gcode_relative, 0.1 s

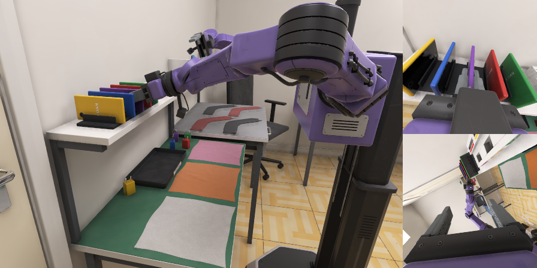R 538 -181 1211, 11 96 -24, -28 -20 -94, 85. L 647 226 1095, 94 -2 -34, -2 -100 0, 13. Base. Camera 310 873 1254, 18 -92 -35, -98 -19 2

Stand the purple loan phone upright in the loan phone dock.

T1 G91 G1 X-4.1 Y3.5 Z-0.3 A-0.7 B-0.3 C-2.6 S85.0
T2 G91 G1 X-1.3 Y0.0 Z6.3 A0.0 B0.0 C0.0 S0.3
